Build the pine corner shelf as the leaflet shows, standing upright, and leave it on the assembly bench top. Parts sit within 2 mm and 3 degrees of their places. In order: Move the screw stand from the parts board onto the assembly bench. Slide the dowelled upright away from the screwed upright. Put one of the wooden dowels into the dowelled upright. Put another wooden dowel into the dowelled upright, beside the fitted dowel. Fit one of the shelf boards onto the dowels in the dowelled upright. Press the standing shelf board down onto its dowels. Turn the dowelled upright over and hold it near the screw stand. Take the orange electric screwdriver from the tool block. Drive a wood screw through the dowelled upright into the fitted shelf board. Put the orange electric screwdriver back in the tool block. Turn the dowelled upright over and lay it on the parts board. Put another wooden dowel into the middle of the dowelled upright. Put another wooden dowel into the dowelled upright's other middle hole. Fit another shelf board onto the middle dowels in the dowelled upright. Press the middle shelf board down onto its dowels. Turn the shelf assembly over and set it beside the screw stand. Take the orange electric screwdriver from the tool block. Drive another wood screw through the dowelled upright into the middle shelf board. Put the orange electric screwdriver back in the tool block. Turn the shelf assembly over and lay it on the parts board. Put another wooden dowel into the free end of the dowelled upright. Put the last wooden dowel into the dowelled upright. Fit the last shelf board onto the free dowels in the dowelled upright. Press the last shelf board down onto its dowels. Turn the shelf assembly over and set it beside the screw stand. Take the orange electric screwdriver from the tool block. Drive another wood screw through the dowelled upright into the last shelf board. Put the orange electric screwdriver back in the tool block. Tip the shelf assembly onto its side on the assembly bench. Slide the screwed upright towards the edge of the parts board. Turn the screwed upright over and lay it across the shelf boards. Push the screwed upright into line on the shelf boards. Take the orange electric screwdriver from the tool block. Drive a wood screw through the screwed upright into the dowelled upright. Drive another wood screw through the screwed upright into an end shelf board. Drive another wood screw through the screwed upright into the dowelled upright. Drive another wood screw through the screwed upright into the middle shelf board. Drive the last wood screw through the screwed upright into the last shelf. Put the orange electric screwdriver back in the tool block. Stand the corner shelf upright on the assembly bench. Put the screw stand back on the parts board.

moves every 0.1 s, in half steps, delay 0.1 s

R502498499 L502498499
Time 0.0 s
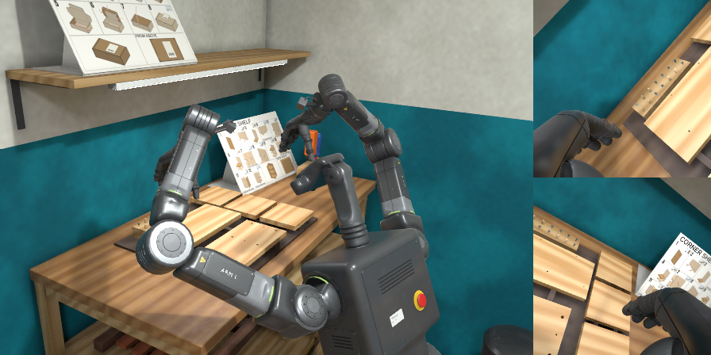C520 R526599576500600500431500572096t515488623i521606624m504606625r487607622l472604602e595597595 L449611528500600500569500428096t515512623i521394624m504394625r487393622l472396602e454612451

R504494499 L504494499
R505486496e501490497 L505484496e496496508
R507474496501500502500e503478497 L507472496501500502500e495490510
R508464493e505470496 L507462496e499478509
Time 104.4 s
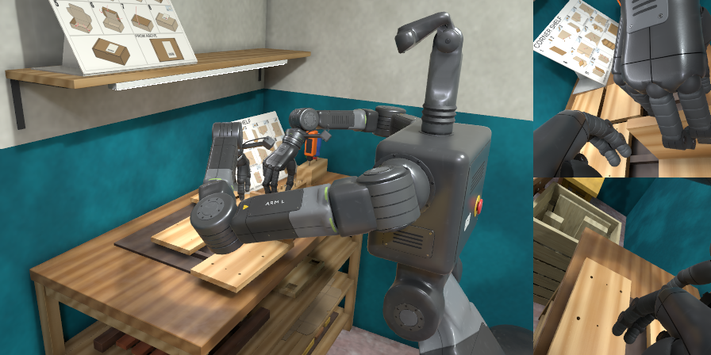C520 R514624560501600499426500433042t515517624i524575626m506574625r490540566l479539559e600580608 L486623555508600502497502400043t515483624i523424625m506426625r490460566l478461560e480602456

R472492497500538500500t501509499i499494499m500495499r500500499l500500499 L465492453498462494500t501491499i500505500m500506499r500500498l501500499
R472492497500538500500t500502500i500499500m500499500l500500501 L462492452500462494500t500499500i500501500m500501500r500499500l501500500
R472492499499538498500t500508499i500496499m500497499l501500500 L462492452500462494500t501492499i499505499m500504499r500500499l500500499
R470492500497540499500t500498500i500503500m500502500l500500501e477482493 L465492453500462494500t500503501i500499500m500497501r500500501l500500501
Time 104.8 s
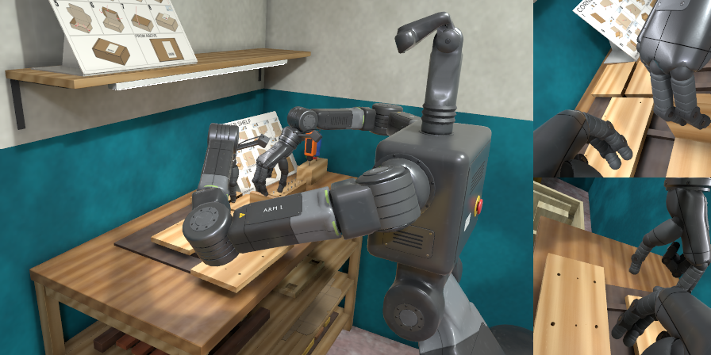C520 R507622560502600498410500456033t515522624i523571625m506571625r490540566l479539559e597578608 L479622545511599505525502403033t515477624i524428625m506429625r490460565l479461559e478603446

R470492500497540499500t500498500i500502500 L467494452501462496500
R472492499499538498500m500502501 L465492455499462496500
R474494498499538498500m500501501 L465494453498460494500i500499500m500499500
R473492501499538498500 L465492453500460494500
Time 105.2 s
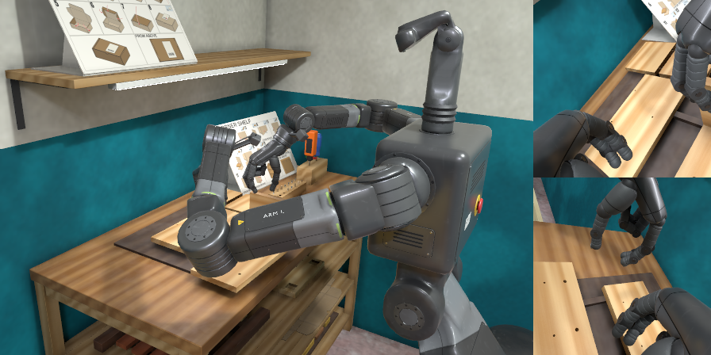C520 R501621560502600496402502483037t515521624i524573625m506573625r490540566l478539560e592575606 L471620536514599508551500414037t515479625i524428625m506427626r490460566l479461560e477603437

R473492501499538498500 L465496455500462494500
R472492499498540501500r500500501 L466502457497464491500
R472494499498540501500 L466512457494466487500e497494480
R473494501499538498500e463488483 L469530466488470483500e499498490
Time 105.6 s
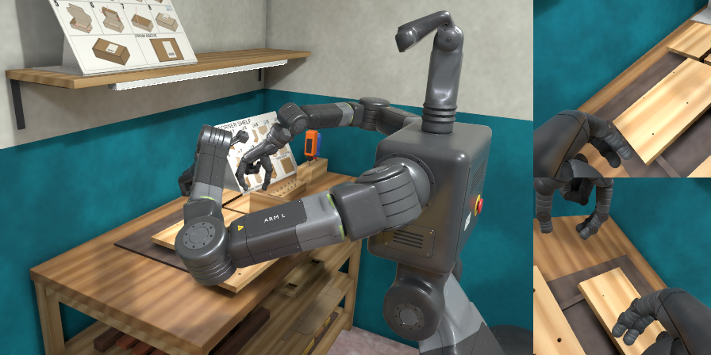C520 R495620560502600494401503511037t515520624i524573625m506573625r490540566l478539560e585573604 L463620526516598512573496432038t515480625i524427625m506427625r490460566l479461560e477603431

R475494500499538496500e459486480 L473548476484476478500e499504504
R473498501496538495500e459490478 L482568489480486473500
R473514501495536491500e456500475 L487580500479494469500
R474532505492530484500 L491580505480498471500
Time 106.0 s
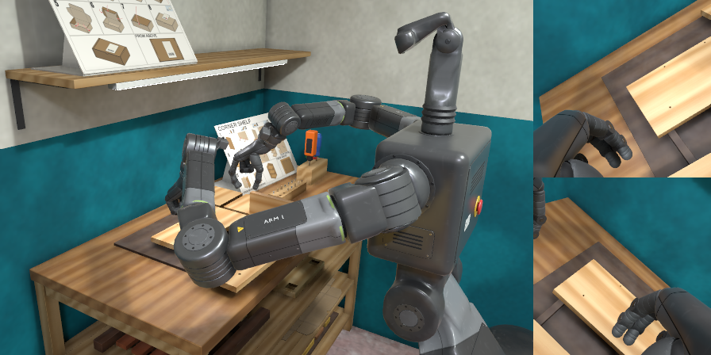C520 R489620561502600491408506538038t515520624i524573625m506573625r490540566l478539560e577571600 L458630521530595505582477447038t515480625i524427625m506427625r490460566l479461560e477604431

R479552505488524477500 L493574504482500472500
R485570505484514472500 L497562503486502477500
R489578504481506470500 L499544503490500482500
R493578504481502470500 L501522502493500492500
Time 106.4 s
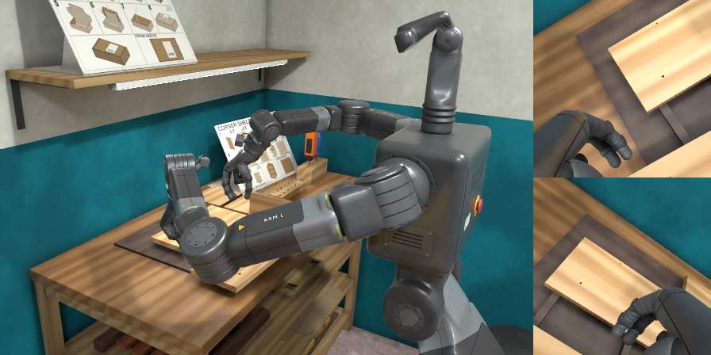C520 R484630561516597482418523552038t515520624i524573625m506573625r490540566l478539560e568575594 L457646521549587493575454451038t515480625i524427625m506427625r490460566l479461560e479607439

R495570504482500472500
R495558504484500478500
R497544503488500485500
R501524502e487510487
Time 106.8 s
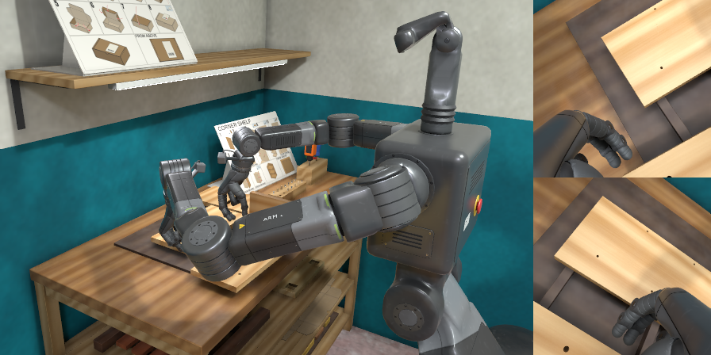C520 R483645562535588469426546548038t515520624i524573625m506573625r490540566l478539560e561584588 L457649521552585491573450453038t515480625i524427625m506427625r490460566l479461560e479607442

R503508501499500498500e492498494
hold
R502496499
L502498499
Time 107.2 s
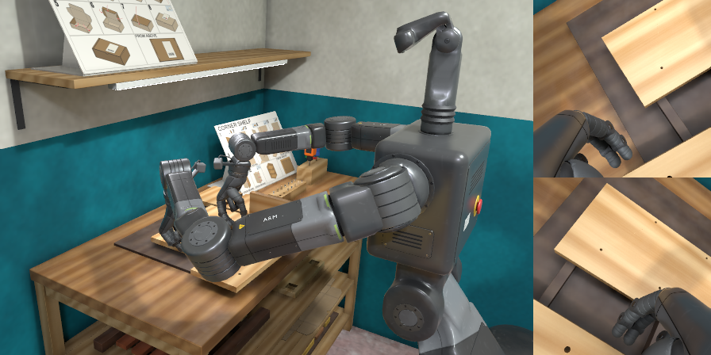C520 R483648562538586467427550547038t515520624i524573625m506573625r490540566l478539560e559585586 L457649521552585491573450453038t515480625i524427625m506427625r490460566l479461560e479607441

hold
R503496501 L503498501
R503494503
hold
L503496501
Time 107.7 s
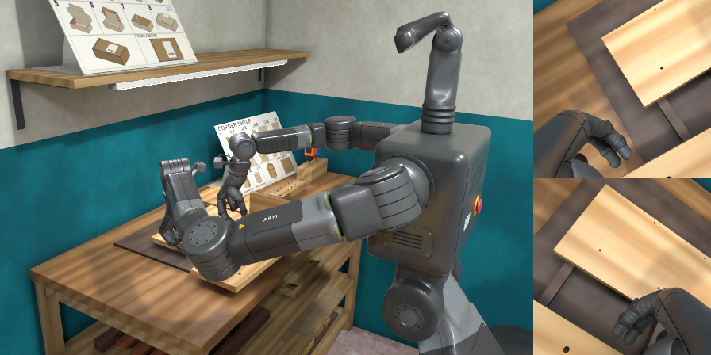C520 R483648562538587467427550547038t515520624i524573625m506573625r490540566l478539560e559585587 L457649521552585491573450453038t515480625i524427625m506427625r490460566l479461560e479607442

hold
hold
R504522499496498495500 L504520499498500494500
R504544499494498487500 L506544498494500489500
R504558499490498484500 L506556498491498486500
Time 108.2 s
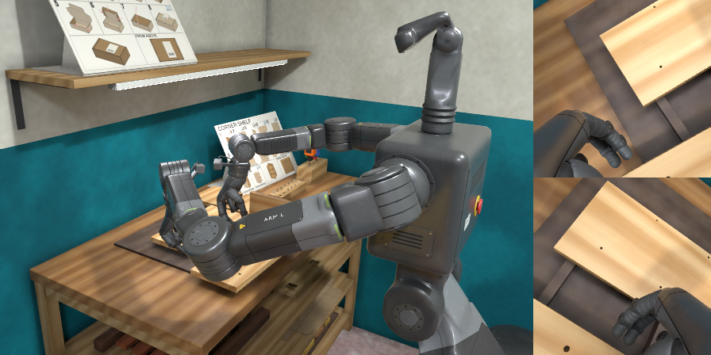C520 R483651562540585466428552546038t515520624i524573625m506573625r490540566l478539560e559586586 L457651521554583490571448453038t515480625i524427625m506427625r490460566l479461560e479608442

R504554499491500486500 L504552499491498486500
R509554495492500488500 L509552495491498486500
R514548493494500489500 L514546491492500490500
R525530485496500493500 L525530485496500493500
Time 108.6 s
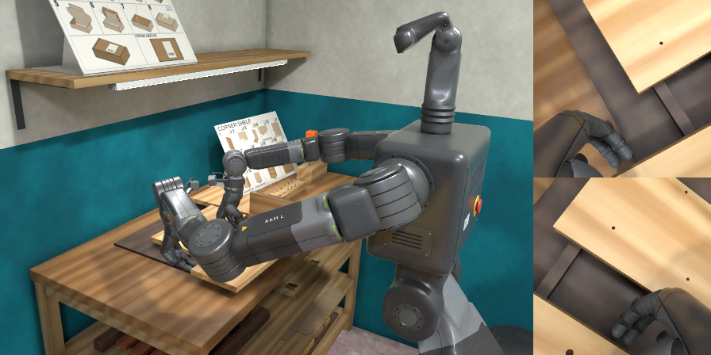C520 R484663561549578461434562542038t515520624i524573625m506573625r490540566l478539560e555593580 L458663521563576485566438458038t515480625i524427625m506427625r490460566l479461560e481611447

R531514481 L532512483
R525502487 L523500486
hold
Rm500502500 L502498499
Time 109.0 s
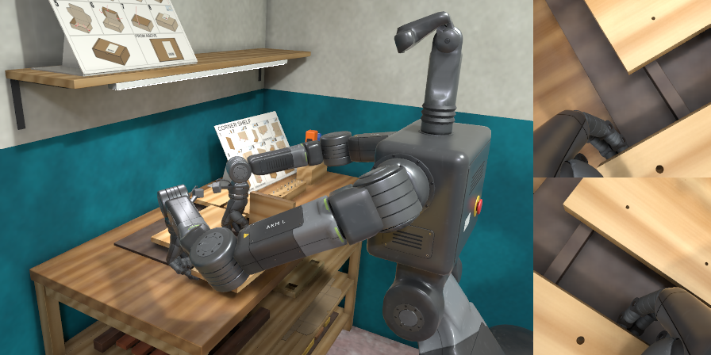C520 R489665559550577460435564541037t515520624i524574625m506572625r490540566l478539560e557596582 L463666518564575484565436459038t515480625i524427625m506427625r490460566l479461560e483614444

L503498501
Rt500502500i500500501m500499500 Lt500495500i500502500m500503500
Rt500504500i500501500m500497501 Lt500493500i500504500m500505500
L502496499i500499500m500505500
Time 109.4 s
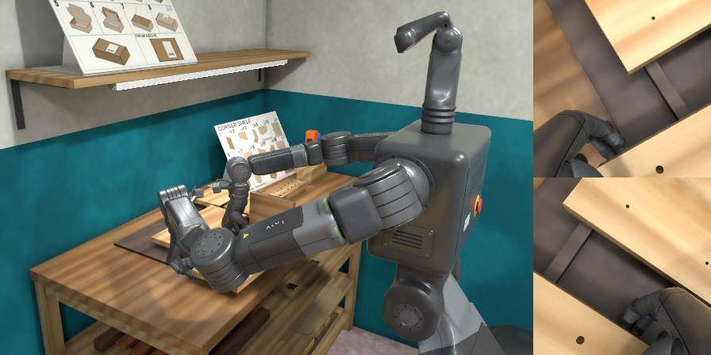C520 R489665559550577460435564541036t515521624i524574626m506571625r490540566l478539560e557596582 L463666518565575484565436459035t515478625i524427625m506428625r490460566l479461560e483614444

Rt500504500m500496500 Lt500499499i500499500m500505500
Rt500503500i500501500m500495500 Lm500505500
Rt500503500m500499500 Lm500505500
Rt500509498i500495499m500495498r500500499l501500499 Lm500506500
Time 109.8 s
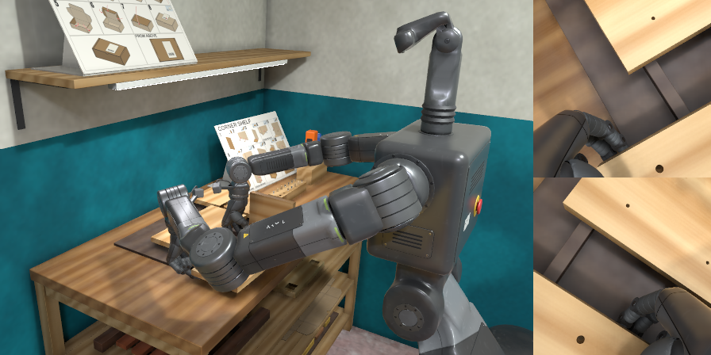C520 R489666559550576460435564541030t515525624i524574625m506567626r490540566l478539560e557596582 L463666518565575484564436459031t515476624i524426625m506434626r490460566l479461560e483614444

Rt503530489i498484496m499486493r500500497l501500498 Lt501480495i499510498m500509496r500500498l500500498
Rt506547475i497474492m499476487l501500497 Lt504460483i498521494m499519490r500500497
Rt507551470i497473491m499474486r500500497 Lt506454477i498524493m499522487l501500497
Rt507551469m497474487r500500497l501500497 Lt507450472i498523492m499523486r500500497
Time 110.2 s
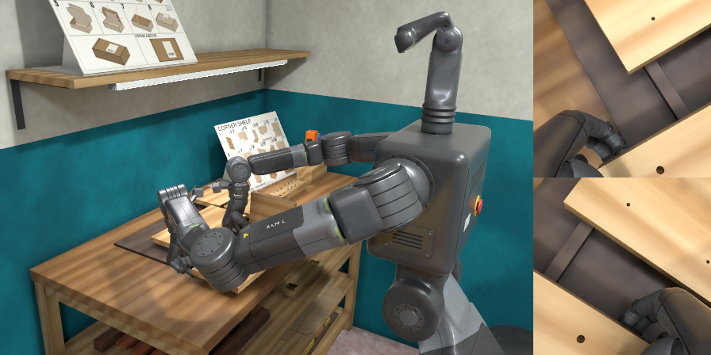C520 R489665559551576459436565541022t516528623i523567623m510564624r490540564l479539558e557596581 L463665518565574484564435459023t515473624i523432624m506438625r490460564l479461558e483614444

R502504499t507550469i498479493r500500497 Lt507450470m500522487r500500497l501499497
Rr500500497l500500498 L500506500r500500497
Rt508548470m499476486r500500497l500500498 Lr500500497l500500498
Lr500500497l500500498
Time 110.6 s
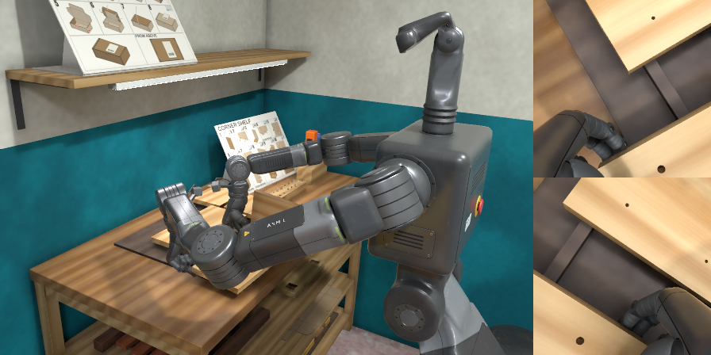C520 R489664559552575458437566540018t515531623i523565623m507562625r490540560l479539555e556596581 L463664517566573483563434460019t517471623i524435624m507440624r490460561l479460555e482613445

R500504500r500501497l500501498 L501502504
Lr500499497l500499498
R500504500
Rr500501499l500501498
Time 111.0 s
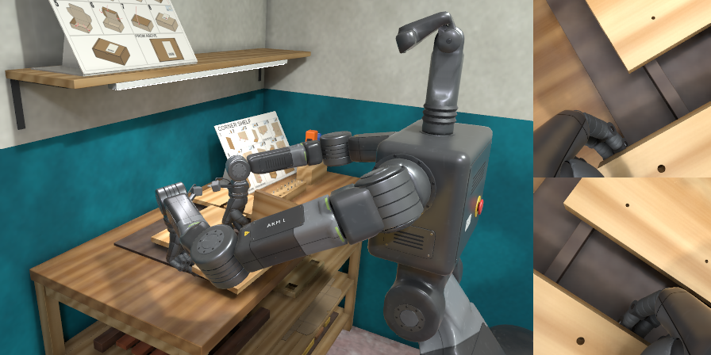C520 R489664558552575458437566540017t515531623i523565623m505562624r490540557l479540553e556596581 L463664517566573483563434460018t517470623i524435624m508440624r491460558l479459553e482613445

R500502500 L501502504t504453471r499499499l500499498
hold
Rr499501499
R501502502 L501502502r500498499
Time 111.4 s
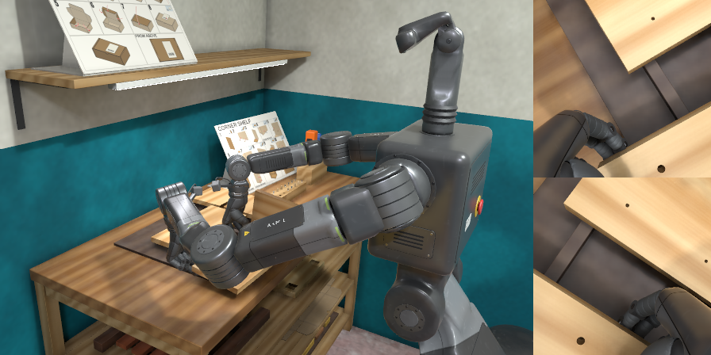C520 R489664558552575458437566540017t515531623i523565623m505562624r491541557l478541551e557596581 L463664517566573483563434460018t517470623i524435624m508440624r490459556l478458551e482613445

hold
Rt507547471r500502499l500501500
L499502503502500506500
hold
R499500503 L499500503
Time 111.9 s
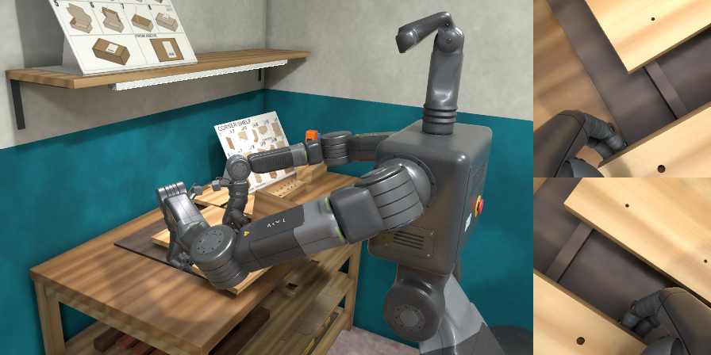C520 R489664558552575458437566540017t515531622i523565623m505562624r490543555l478542551e557596581 L463664517566573483563434460017t517469623i524435623m508440624r490457556l478458551e482613445

R495482504504498507500e503482509 L496482506505500509500
R490460508508498510500 L492458507506500513500
R486438509510498516500t507545472m500476485 L491436510508498516500
R488426508511498520500t507540475i498480492m500474483 L492424507511498520500t504459474m497523486e485472475
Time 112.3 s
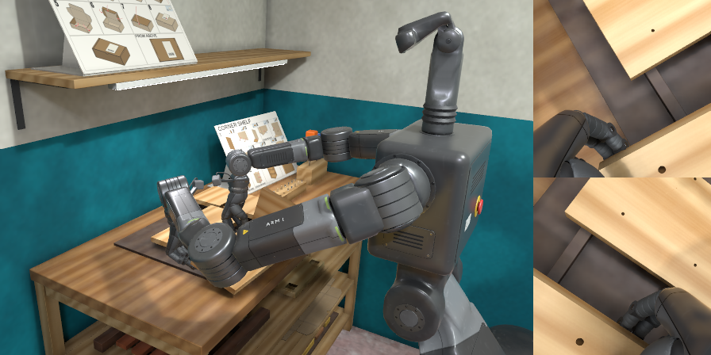C520 R488659559550577460435564541011t515537621i523564624m504562625r490543555l478542551e557593582 L462658518563576485566437459012t517464621i524436623m508439624r490457556l478458551e481612444

R491414505515498525500 L498416505514500523500t504461476i497518493m497524485
R496410501516498528500t506538476 L503414501517500526500t505457474i496524491m497531483
R501412497517500530500 L506418498518500528500
R504416499519500531500e531452529 L506422498519500530500
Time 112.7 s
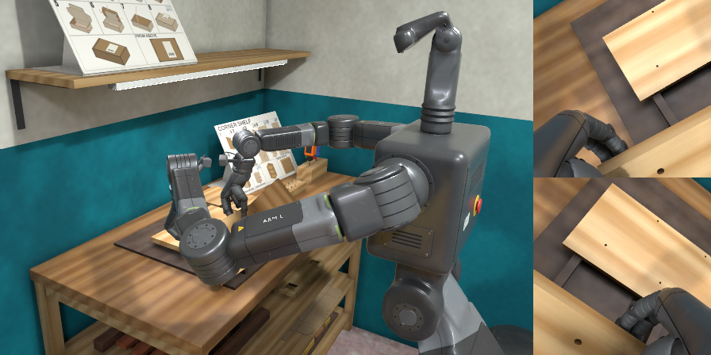C520 R486643561536588469425547546010t516537621i524562623m507561623r490543555l478542551e562584589 L460642520549587494576454453010t514464622i522438623m505440624r490457556l478458551e479607438

R504426499519500530500t506541474i497485494m498477487e527456524 L504432499519500530500t508454469i499519492m499527483
R502434499519500530500e526464521 L504440499518500528500t509451467i500516493m499525485
R502444499519500530500e522472516 L504448499516500528500
R500446500517500530500 L502450499519500530500
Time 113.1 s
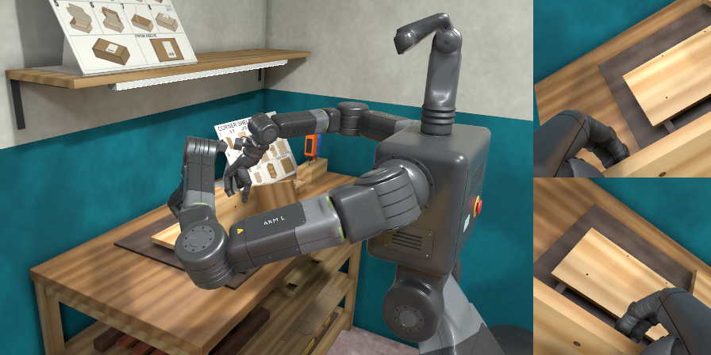C520 R486630561515597483417522551009t515536622i524560622m507560623r490543555l478542551e568576595 L460629520529595506583478448009t514467623i523442623m506443624r490457556l478458551e478604431

R502454499516500528500 L503458501519500530500i497515494
R502458499518500528500 L503462501518500528500
R502458499519500530500 L503462501518500528500
R500460500517500530500 L502462499519500530500
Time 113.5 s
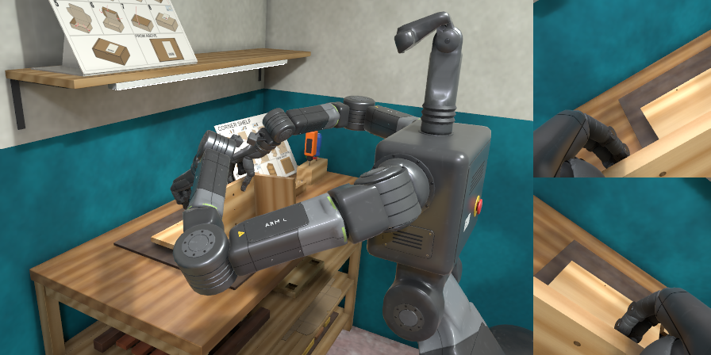C520 R485621562494600496415497552009t515536622i524560622m507560623r490543555l478542551e573572598 L459620520508598519585504447010t514466623i522441623m506442624r490457556l478458551e478603425

R502462499517500530500 L502464499519500530500
R502460499519500530500e510492505 L503464501518500528500
R502462499518500528500t507546470i497481493m498473486e508494504 L503464501518500528500
R500464500518500528500e505496502 L503466501518500528500e504502482
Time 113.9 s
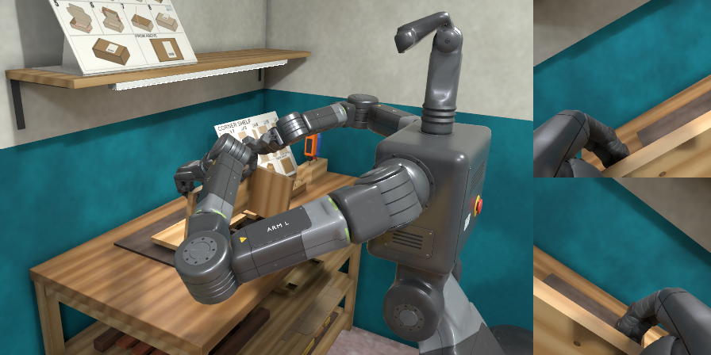C520 R484613562472596509418471550009t515536622i524560623m506560623r490543555l478542551e576571599 L458613521487594532581529449010t514466623i522441623m506442624r490457556l478458551e479604420

R502470499515500525500e505498502 L503472501515500525500
R502474499511500520500 L503476501511500520500
R502484499506500511500 L503486501
L503494501503500503500
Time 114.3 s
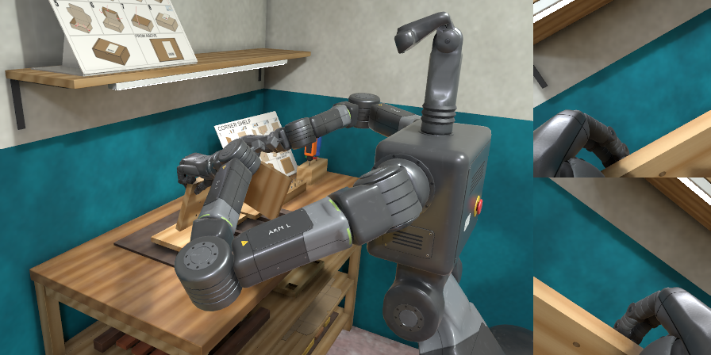C520 R483608563457589518424454546009t515535622i524560623m506559624r490543555l478542551e577570600 L457607521472587541575546453010t514466623i522441623m506442624r490457556l478458551e480605416

hold
hold
R514496516500502500500 L512500521
R528496537500504500500 L521500543500504500500
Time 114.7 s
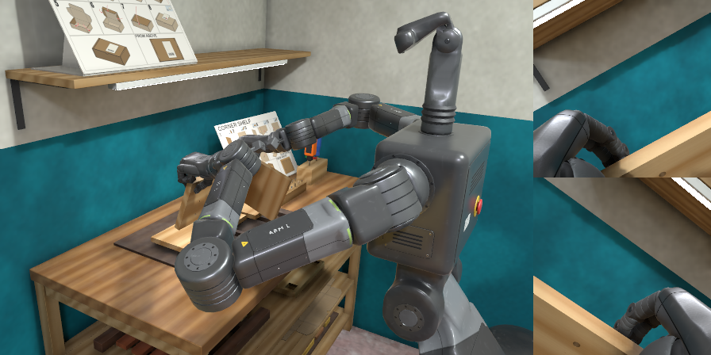C520 R483607563457588518424453546009t515535622i524560623m506559624r490543555l478542551e578570600 L457607522472586542575547453010t514466623i522441623m506442624r490457556l478458551e480605416

R542496560500506500500 L534500569499506498500
R548496572499508498500e569500529 L539498582500506500500
R553496579499508498500e577496527 L543498589500508500500
R554494579500508500500e582500525 L543498589500508500500
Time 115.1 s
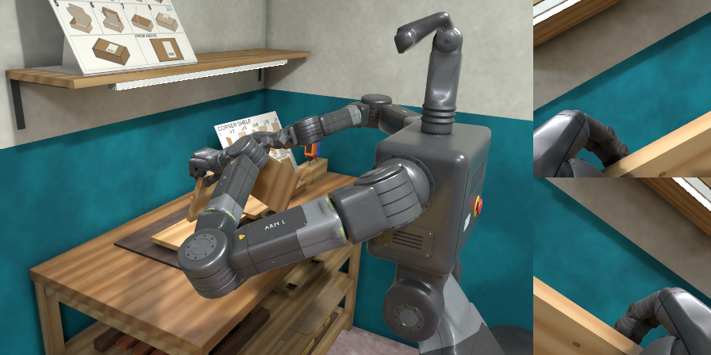C520 R491607576458588520426454549009t515535622i524560624m506559624r490543555l478542551e588571605 L464607536474586543573547450010t514466623i522441623m506442624r490457556l478458551e479608429

R555494580500508500500e585502519 L544498591500508500500e504498592
R553496579500508500500e581504514 L541500589500508500500e509496588
R553492581500508500500e582500510 L542494591500508500500e515492588
R553498579500508500500e578504505 L543500589500508500500e521496586
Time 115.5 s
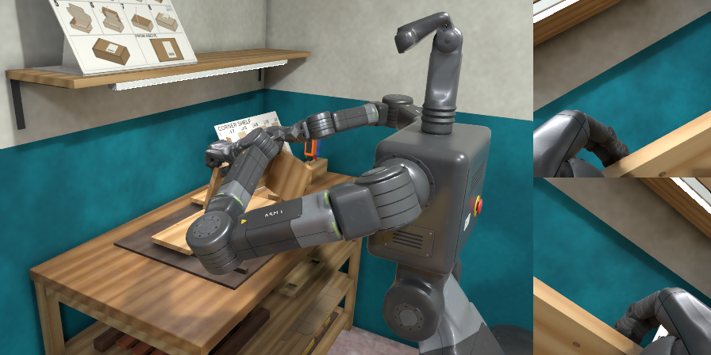C520 R502607594459588523430454554009t515535622i524560624m506559624r490543555l478542551e606571609 L472607556477587544570547445010t514466623i522441623m506442624r490457556l478458551e480607448

R552494577500508500500e575504502 L541496589502508499500e522492581
R552494577500508500500t508547468i496481491m498473483e571506497 L541498589502508499500
R553494579500510500500e570504495 L541498589502510499500
R550494578500508500500 L543496587500510500500
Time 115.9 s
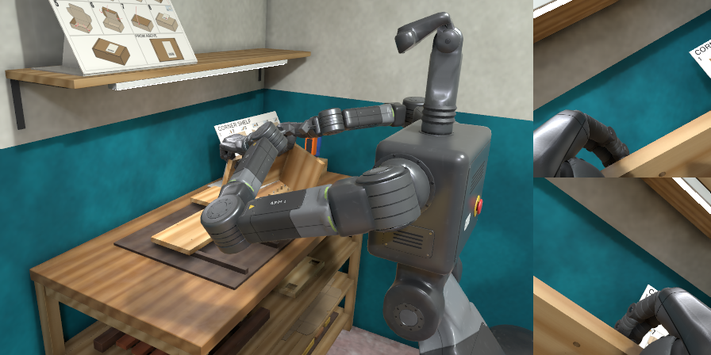C520 R513607611461588525433454558009t515535622i523560624m506559624r490543555l478542551e622573610 L481607576480587546566546441010t514466623i522441623m506442624r490457556l478458551e484606465

R549494574500508500500 L539498584500508500500
R544492567500508500500 L537496576502506499500
R537494553500506500500 L530498562502506499500e528476550
R526494538502504499500 L521496543e514464533
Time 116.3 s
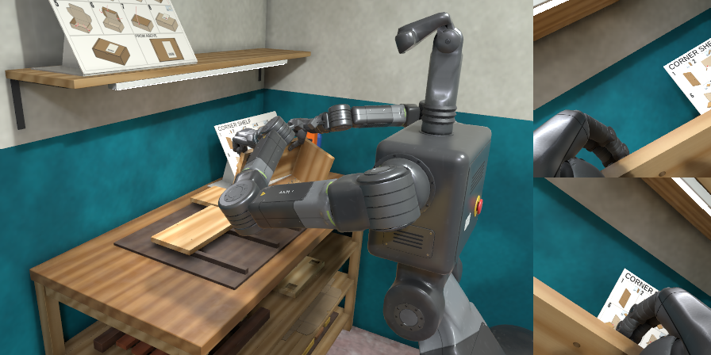C520 R523607627462589527436454562009t515535622i521560623m506559624r490543555l478542551e635574608 L489608593483587546563546437010t514466623i522441623m506442624r490457556l478458551e492603480

R512494517 L511496520e507474521
R503494503500502500500 Le503490509
L501498496
R500494494
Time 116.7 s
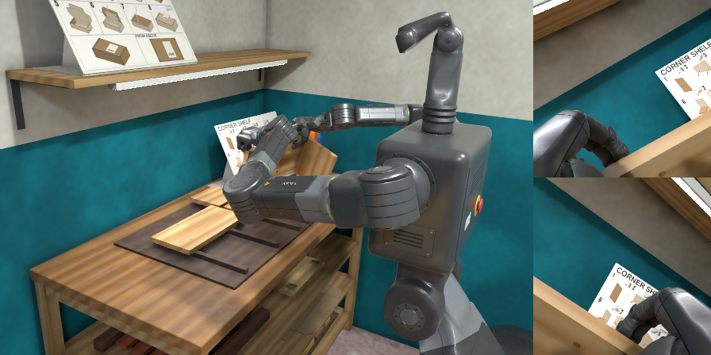C520 R526607632463589528437454563009t515535622i521560623m507559624r490543555l478542551e638574607 L491608598483587547562546437010t514466623i522441623m506442625r490457556l478458551e494598485

hold
L501496497
R500494494 L501496496 B500499500
R497494492 L498496494 B500498500
R497494491 L497498492 B500497501
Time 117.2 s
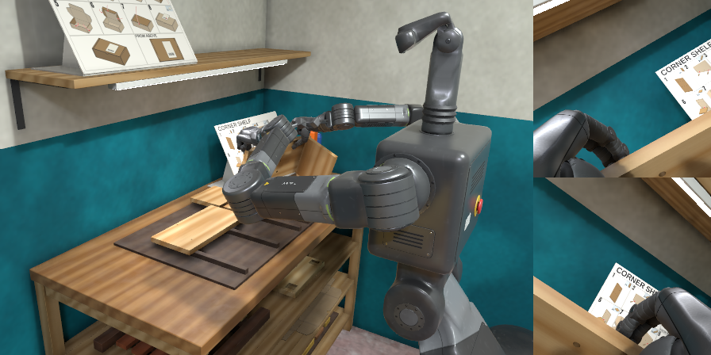C520 R526607631463589528437454563009t515535622i521560623m507559624r490543555l478542551e638574607 L491608598483587547562546437010t514466623i522441623m506442625r490457556l478458551e493598485

R497494491 L497498492t509451466 B499496501
R496494489 L497496491 B499496501
R496494489 L496496489 B499495500
R495494487 L496496489500502500500 B499494500
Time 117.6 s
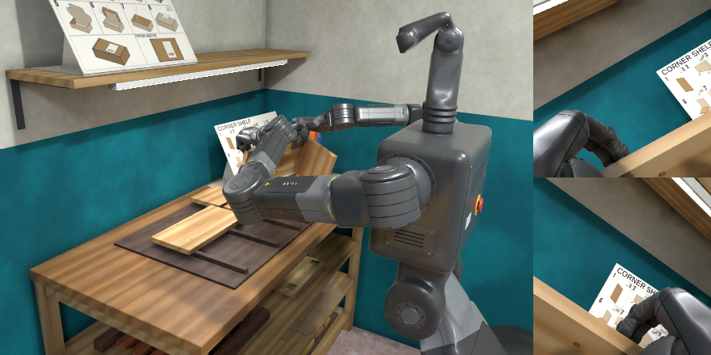C520 R525607631463589528437454562009t515535622i521560623m507559624r490543555l478542551e638574608 L491608598483587547562546437009t514466623i522441623m506442625r490457556l478458551e494598485

R493494486 L492498488 B499493501
R493494486 L492498488 B499492501
R490494484 L493498486 B499492501
R490494482500502500500t507547469i499481492m498473483 L492498484 B499491501
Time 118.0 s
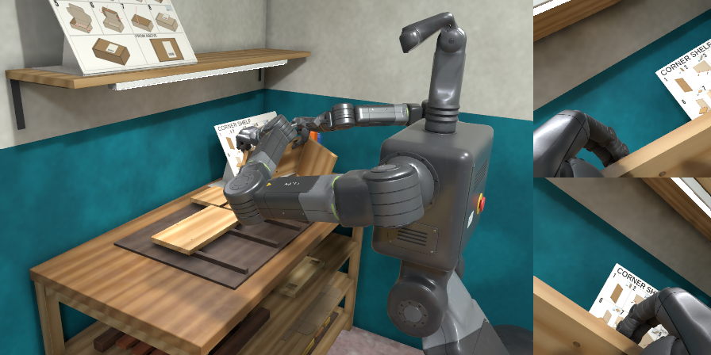C520 R525607631463589528437454562009t515535622i521560623m507559624r490543555l478542551e638574611 L491608598484587547562546436009t514466623i522441623m506442625r490457556l478458551e494599484

R491494480 L490496482 B499490502
R488494479 L487498481 B499489502
R489494480 L490498482 B499489502
R488494479 L489498480 B499488501
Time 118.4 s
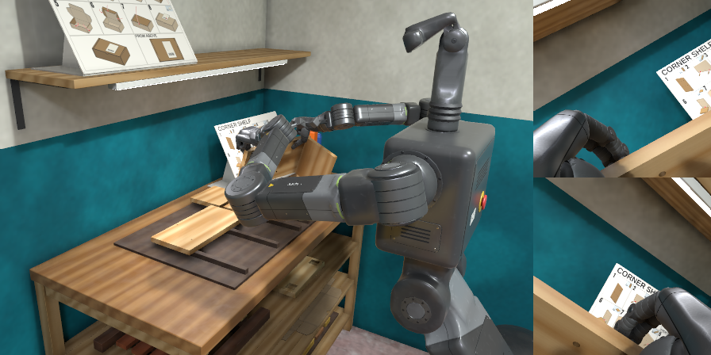C520 R525607631463589528437454563009t515535623i524560624m506559624r490543555l478542551e637574615 L491608597483587547562546436009t514466623i522441623m506442625r490457556l478458551e495600484

R488494477 L487496481 B498488501
R488494477501502502500 L487496479500502500500 B498487502
R487494475e475492502 L488496479 B498487502
R485494474 L486496477 B498486502
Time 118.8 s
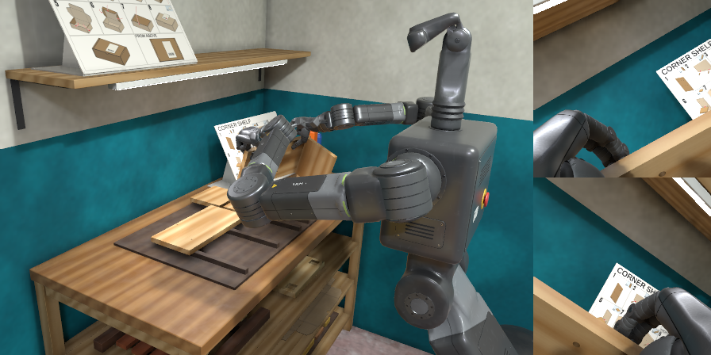C520 R525607631463589528437454563009t515535623i524560624m506559624r490543555l478542551e636574620 L491608597483587547562546436009t514466623i522441623m506442625r490457556l478458551e496600484

R485494474 L484496478 B498485502
R485494474 L485498475e488500479 B498485502
R485494474500500500500 L485498475i499515493e488498477 B498485502
R484494472 L483496474e488498477 B498484502
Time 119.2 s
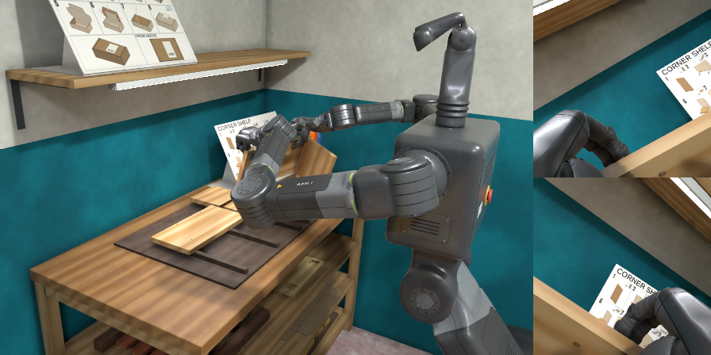C520 R525607631463588528437454563009t515535623i524560624m506559624r490543555l478542551e635573625 L491608597483587547562546436009t514466623i522441623m506442625r490457556l478458551e498601484

R483494470500502500500 L483496474500502500500e490498478 B498483502
R482494472 L483498476i498514494e490500476 B498483502
R482494472 L483496476e492502475 B498483503
R482494472 L483498474e492502475 B498483503
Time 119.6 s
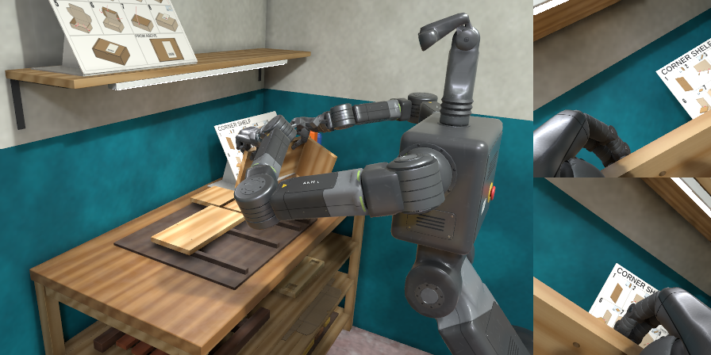C520 R525607631463589528437454563009t515535623i524560624m506559624r490543555l478542551e632572631 L490608597483587547562546436010t514466623i523441623m506442625r490457556l478458551e500600483

R481492469 L482496472e491500474 B498483502
R483494470 L484498472e492500475 B498483502
R483494468500502500500 L482496472502502499500e493500473 B498482502
R481494469 L480496473 B498482503
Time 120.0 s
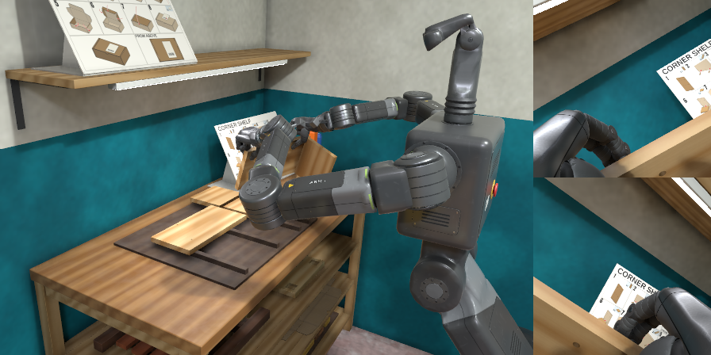C520 R525607631463589528437454563009t515535623i524560624m506559624r490543555l478542551e630572637 L490608597483587547562546437010t514465623i523440623m506442625r490457556l478458551e503600483

R481496470 L483498474 B498482503
R481496470 L483498474 B497482502
R481494470 L482498472500502500500 B497482502
R483494470501502502500 L485496474 B498483502
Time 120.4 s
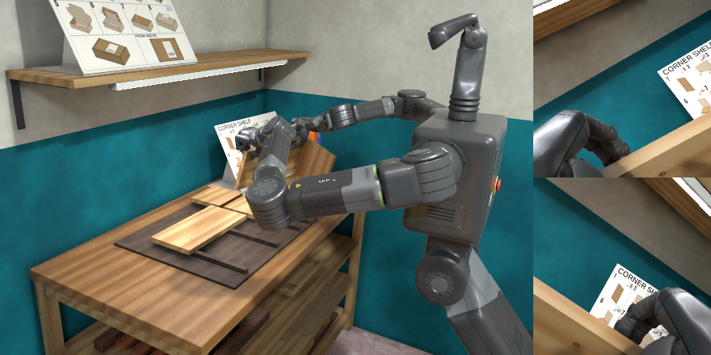C520 R525607630463589528437454563009t515535623i524560624m506559624r490543555l478542551e627572642 L490608597483586547562547437010t514465623i523441623m506442625r490457556l478458551e507601482

R483494468 L482498472 B498483503
R481496470e468492492 L481498475 B498483503
R482494472 L483498474 B498483502
R482494472 L485496474e496492476 B498483502
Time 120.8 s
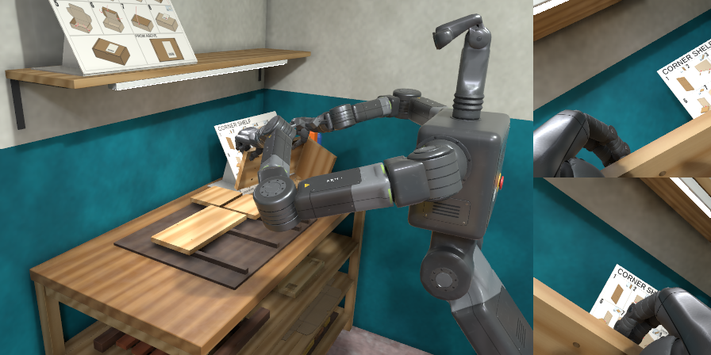C520 R525608630463588528437454563009t515535623i524560624m506559624r490543555l478542551e624571647 L490608597483587547562546437010t514465623i523440623m506442625r490457556l478458551e511601482

R485492474500502500500 L485494475500502500500 B498483502
R484494472 L485496475 B498484502
R484496472 L483500476 B498484502
R483496474 L484498478 B498485502
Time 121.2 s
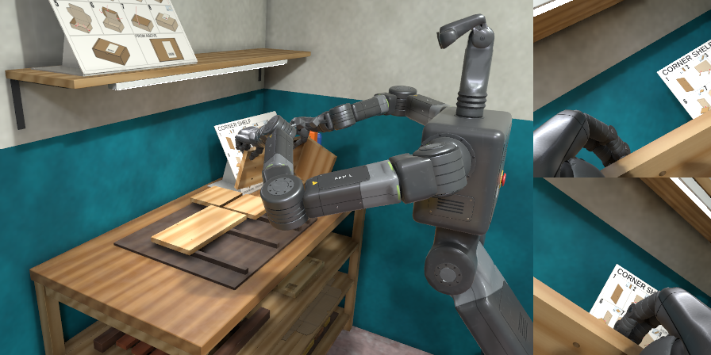C520 R525607630463589528437454563009t515535623i524560624m506559624r490543555l478542551e621570650 L490608596483587547562546436010t514465623i523440623m506442625r490457556l478458551e514599482

R485494474 L484496478t509451465 B498485503
R485494475 L487496479 B498485502
R487494475 L488496479500502500500 B498486502
R488496477500502500500 L488498479 B498486502
